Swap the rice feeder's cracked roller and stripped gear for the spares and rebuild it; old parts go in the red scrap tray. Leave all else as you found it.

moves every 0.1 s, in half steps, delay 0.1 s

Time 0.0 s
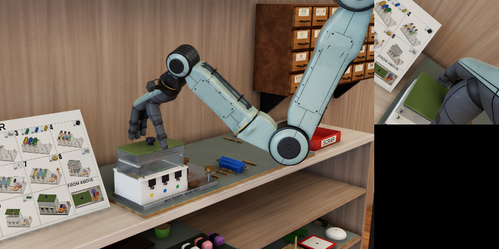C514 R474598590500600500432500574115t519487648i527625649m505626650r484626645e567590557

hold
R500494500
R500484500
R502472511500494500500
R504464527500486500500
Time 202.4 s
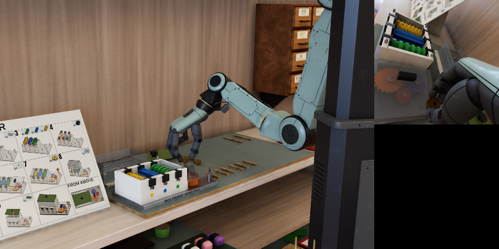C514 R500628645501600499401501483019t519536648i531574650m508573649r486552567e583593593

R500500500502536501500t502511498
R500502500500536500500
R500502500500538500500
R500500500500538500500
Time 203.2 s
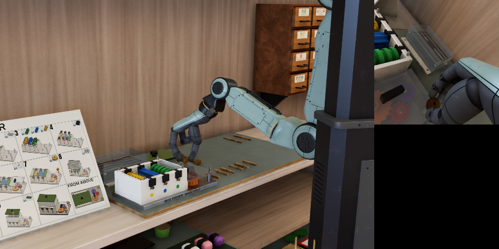C514 R501628645500600500410500543019t520536649i531574650m508573649r486552567e591595581

Rt500499500i500501500m500501500
hold
Rt500499500i500501500m500501500
Ri500501500m500501500
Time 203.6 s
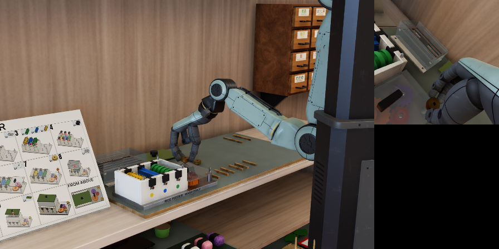C514 R500628645500600499413500549023t519533649i532576650m508575650r486552567e591595581

Rt500497500i500503500m500503500
Rt500496500i500504500m500504500
Rt500497500i500504500m500504500r500499502
Rt500500499m500503500r500498506
Rt500501500i499501500m500502500r500497508
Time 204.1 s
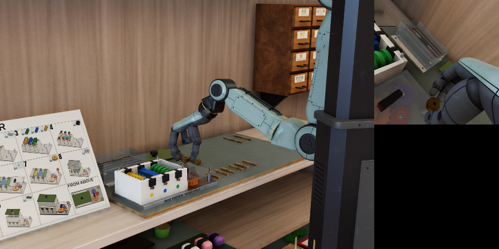C514 R500628645500600499413500549030t519530649i532580650m508579650r486551568e591595581

Rt500501500r500498508
R496500499r500499506
R483502493r500500504
R468502490503500500500
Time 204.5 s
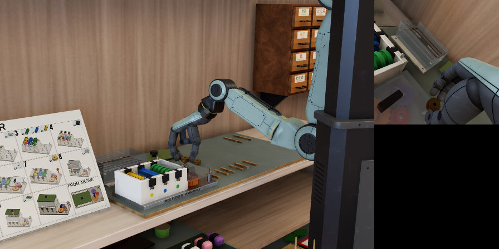C514 R499628645500600499413500549031t519530649i531581650m508580650r486548579e590595581

R465500498
R468500507t500504499
R472500515t500507499
R478498524t498509498
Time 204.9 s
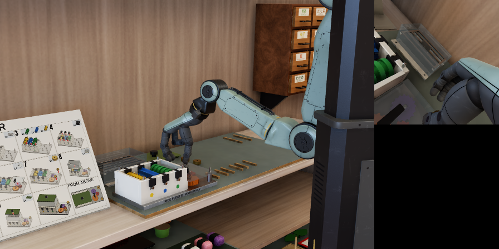C514 R492628645501600500413500549035t523526650i531581650m508580650r486548579e586594584

R491500530t496509498
R501500533t493507498
R515500530t492503499
R526500523t493499500
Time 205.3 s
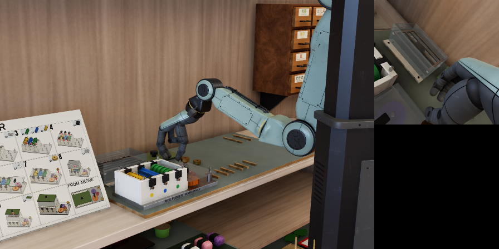C514 R491628650500600501413500549023t522538647i531581650m508580650r486548579e584594587

R529502511t494495501
R530502499t496493502
R526502487t499493502
R520502478t502492502
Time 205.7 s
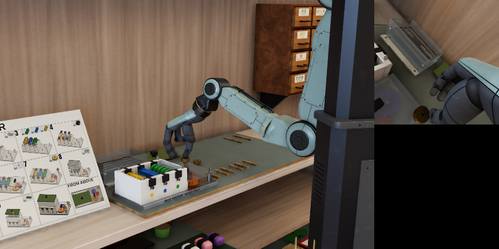C514 R497628652500600501413500549024t514537647i531581650m508580650r486548579e586594586

R511502474t504492502
R501502471t506493501
R488500472t508497501
R479502478t508501500
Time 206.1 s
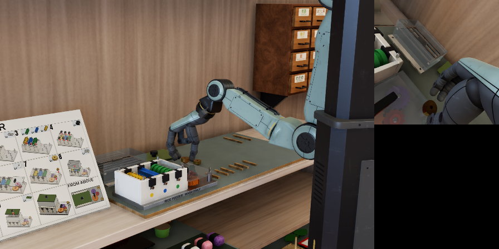C514 R498628646500600501413500548036t515525649i531581650m508580650r486548579e589595582

R474500489t508504500
R470500501t505507499
R472500512t503509499
R478498521t500510499
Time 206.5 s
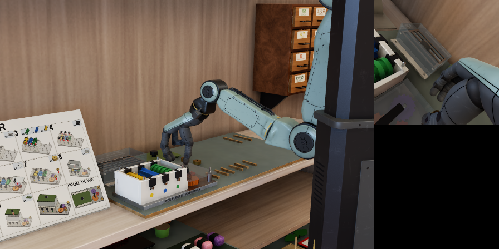C514 R492629645501600500413500549036t525525650i531581650m508580650r486548579e586594584

R489498529t497510499
R500498532t495508499
R514500529t492504499
R523502523t491500499
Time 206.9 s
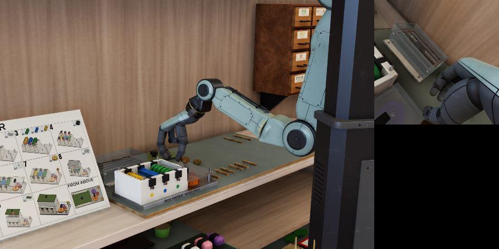C514 R491628650500600500413500549024t526538648i531581650m508580650r486548579e584594586

R529502511t492496500
R530502499t494493501
R526502487t496490502
R522502479t499488502
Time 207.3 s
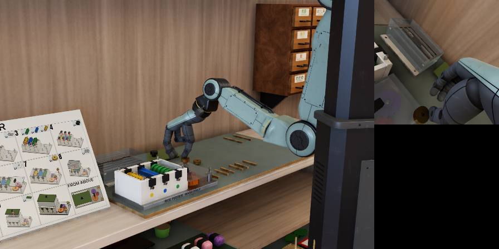C514 R496628652500600501413500549021t516540646i531581650m508580650r486548579e586594586

R512502472t502488502
R502502470t505491502
R488500472t507495502
R478502480t508500501
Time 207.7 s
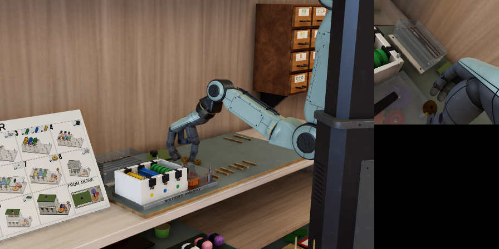C514 R498628647500600501413500548036t514525649i531581650m508580650r486548579e590595582

R472502491t506504500
R472500502t504506499
R474498513t502508499
R480498522t500510498
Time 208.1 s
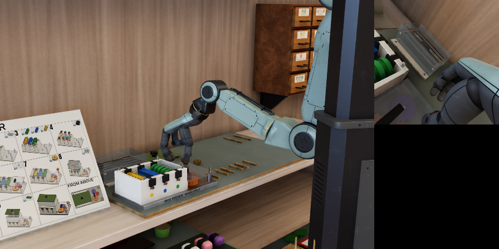C514 R492629645501600500413500549037t524524650i531581650m508580650r486548579e586594584

R490498528t497511498
R500498532t494509498
R514500529t491505499
R524502524t491500500
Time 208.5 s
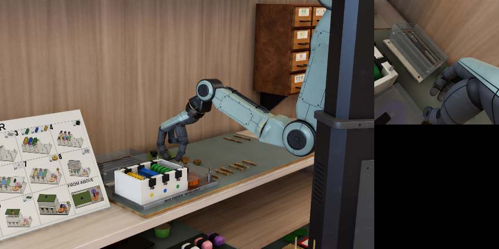C514 R491628650500600501413500549024t525537647i531581650m508580650r486548579e584594586

R531502512t492496501
R530502499t494493502
R526502487t497492502
R522502479t500491502
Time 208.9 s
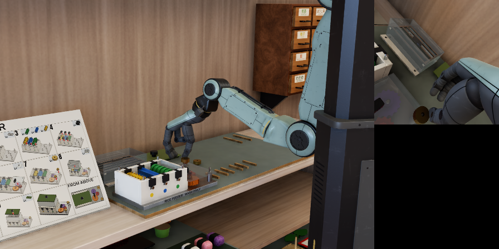C514 R497628652500600501413500549024t514538647i531581650m508580650r486548579e587594585

R512502472t503491502
R502504470t505492502
R488502472t508495501
R479500478t509500500
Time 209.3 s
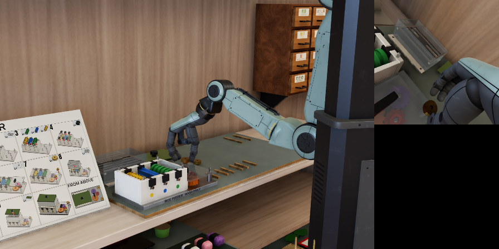C514 R498629647500600501413500548035t513526649i531581650m508580650r486548579e590595582

R472500491t508504500
R470500501t506507499
R474500513t503509499
R480498522t500510498
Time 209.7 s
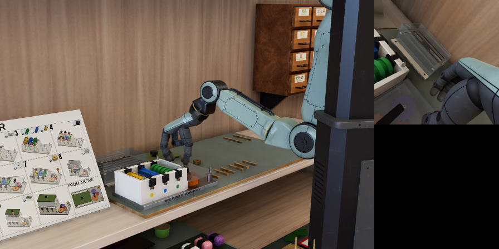C514 R493629645501600501413500549037t524524650i531581650m508580650r486548579e587595583

R490498528t497510498
R501498530t495508498
R514500529t492504499
R523502523t492500500
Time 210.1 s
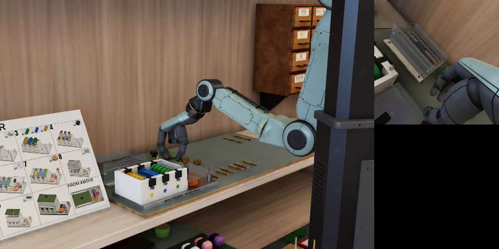C514 R491629651500600501413500549023t524539647i531581650m508580650r486548579e584594587

R529502511t492496501
R532502500t494493502
R528502488t496491502
R523504482t499489503
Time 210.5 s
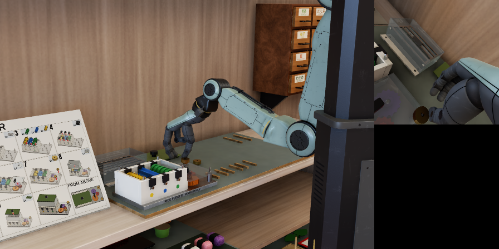C514 R496628652500600501413500549022t515539647i531581650m508580650r486548579e586594586

R513504485t502489502
R506502492t504492502
Rt506495501
Rt506499500
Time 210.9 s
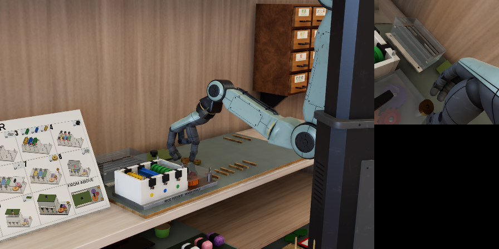C514 R499629650500600501413500548034t516527649i531581650m508580650r486548579e589595583

R498500499t505501500
R498500489t504503500
R496500478t503504500
R487500474t504506499
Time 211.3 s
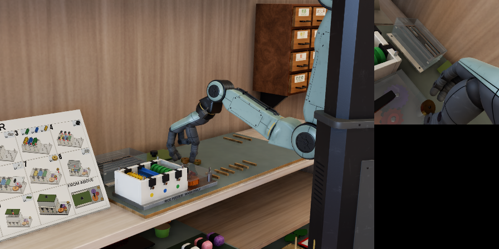C514 R499629648500600501413500549036t518525650i531581650m508580650r486548579e589595583

R478500480t504507499
R472500490t504508499
R470500501t502509498
R474500513t500510498
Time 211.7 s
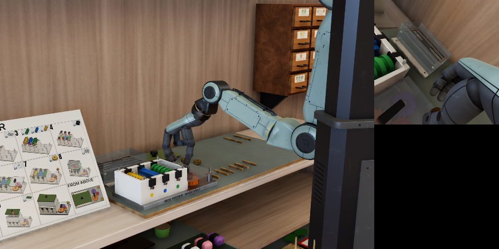C514 R494629644501600501413500549035t523526650i531581650m508580650r486548579e588595582

R480498522t498510498
R490498528t496508499
R501500530t494504499
R514500529t493500500
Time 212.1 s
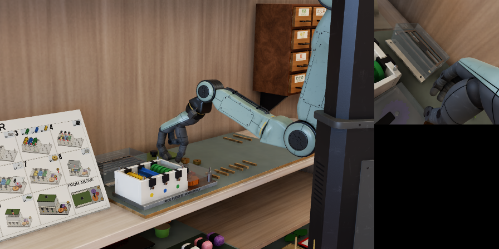C514 R491629649500600501413500549023t524538648i531581650m508580650r486548579e584594586

R523500523t495497500
R532502517t496494501
R538502512t498494501
R536500494t499493502
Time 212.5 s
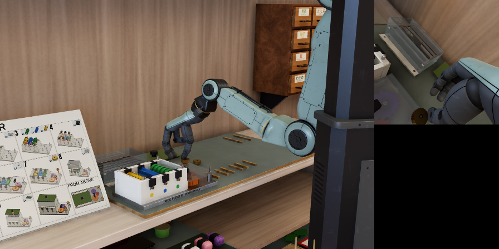C514 R496629653500600500413500548025t518536647i531581650m508580650r486548579e585594587

R528500473t501496501
R513502460t502498501
R499502460t502500500
R496500475
